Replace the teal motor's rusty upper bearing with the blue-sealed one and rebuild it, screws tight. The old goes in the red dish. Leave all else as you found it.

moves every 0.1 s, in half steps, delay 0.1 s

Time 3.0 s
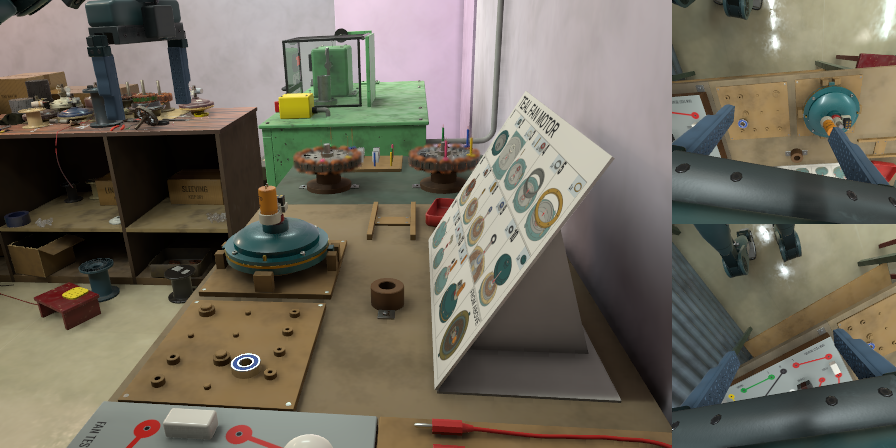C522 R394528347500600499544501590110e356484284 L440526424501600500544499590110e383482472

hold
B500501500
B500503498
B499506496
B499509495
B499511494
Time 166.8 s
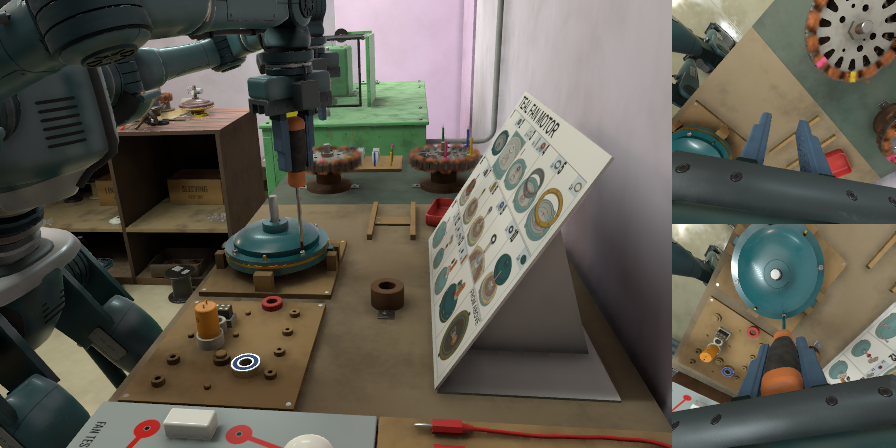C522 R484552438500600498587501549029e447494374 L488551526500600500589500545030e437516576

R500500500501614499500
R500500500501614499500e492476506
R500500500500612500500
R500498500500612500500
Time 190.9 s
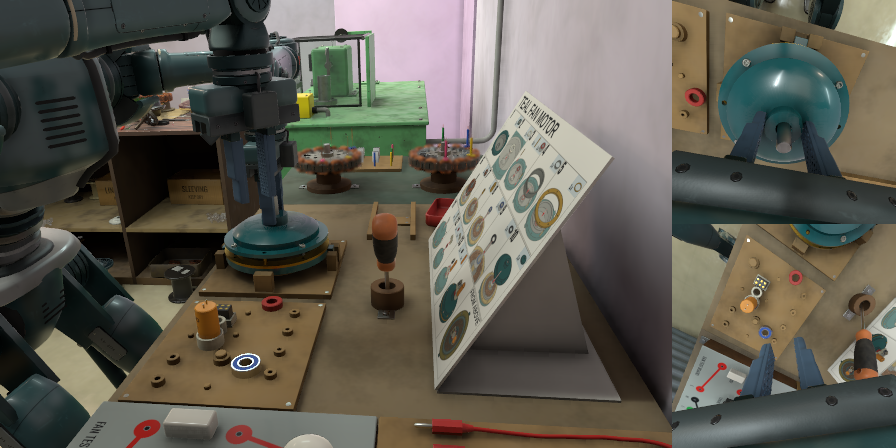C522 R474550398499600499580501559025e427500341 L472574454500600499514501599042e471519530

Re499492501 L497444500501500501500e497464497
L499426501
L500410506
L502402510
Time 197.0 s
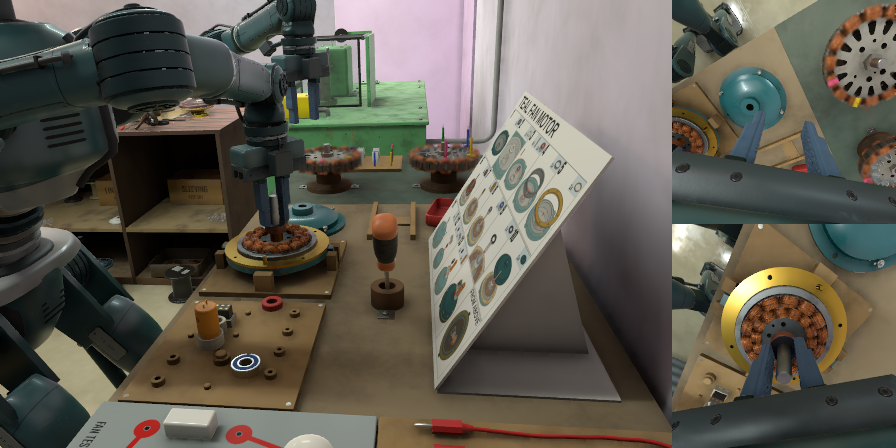C522 R472579453500600499579501561025e454509384 L483551526500600499574501567042e434517578

hold
R500500500
R500498500501500501514
hold
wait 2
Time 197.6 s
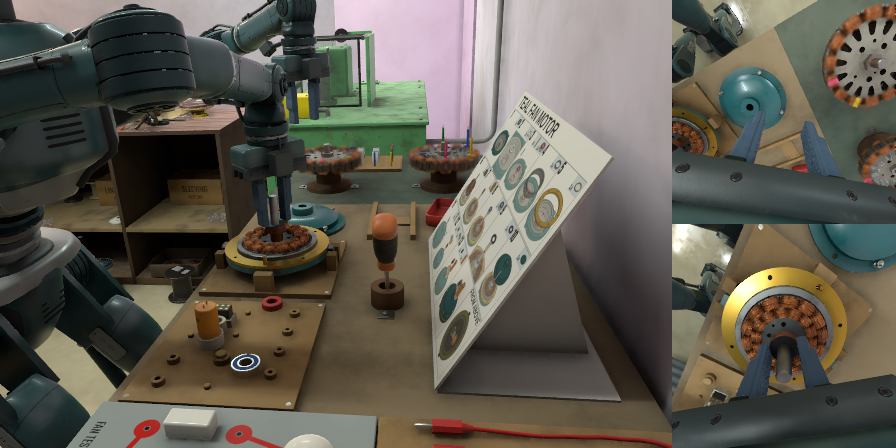C522 R472579453499600499579501561039e454509383 L483551526500600499574501567042e434517578

hold
R500502500
R500506500499500499497
hold
R500502500
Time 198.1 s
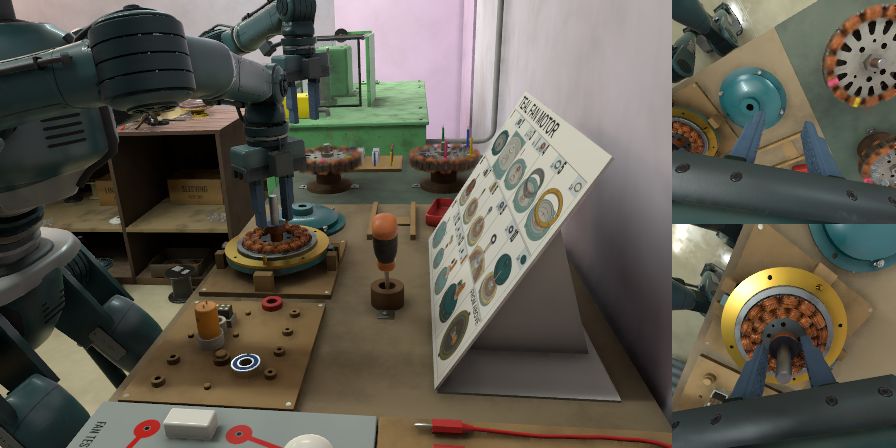C522 R472579453500600499579501561036e454509384 L483551526500600499574501567042e434517578

R500500500500500500497
hold
R501502501501500501497
R500502500
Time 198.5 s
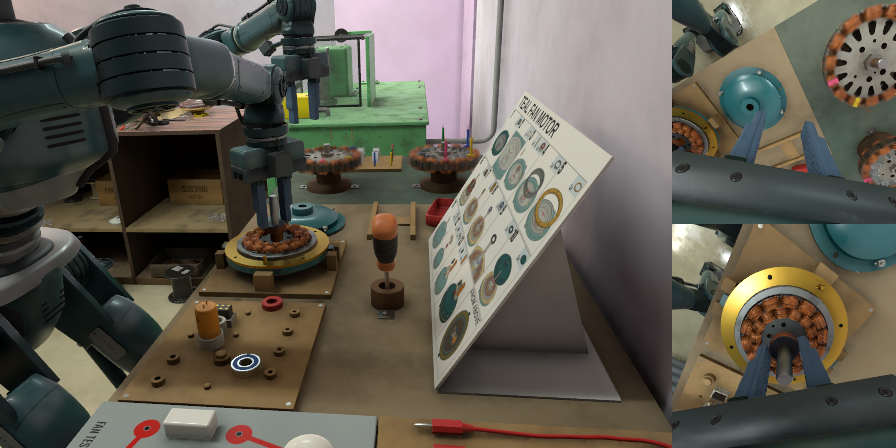C522 R472579453499600499579501561033e454509383 L483551526500600499574501567042e434517578

hold
hold
hold
R500492500
R500480500
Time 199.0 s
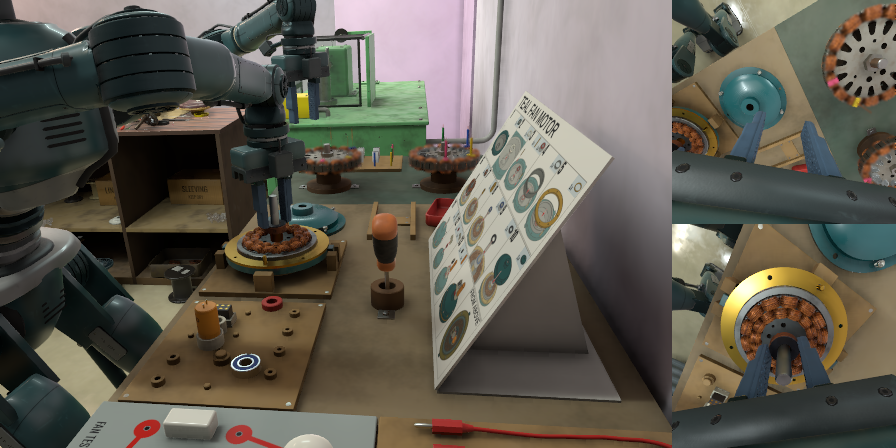C522 R472579453499600499579501561032e454509383 L483551526500600499574501567042e434517578

R500462500
R500448500
R501434499e490460496
R501428493
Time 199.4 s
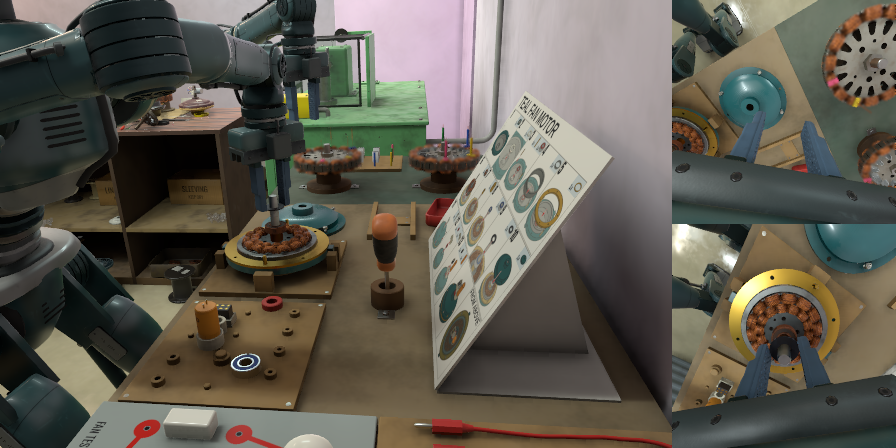C522 R472568453499600499579501561032e452503383 L483551526500600499574501567042e434517578

R499442466
R497462434
R496488408499500499500
R496508400
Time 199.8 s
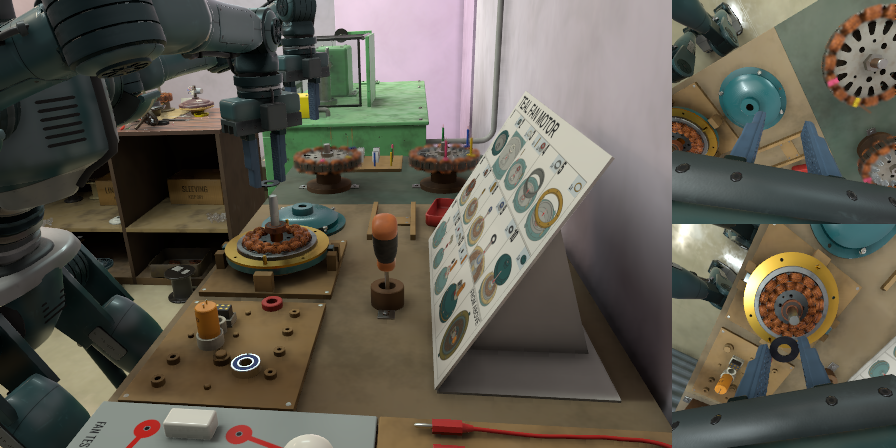C522 R471560438500600499579501561032e448499371 L483551526500600499574501567042e434517578

R496518397
R496520397
R496518397e451512421
R497518398e446512424
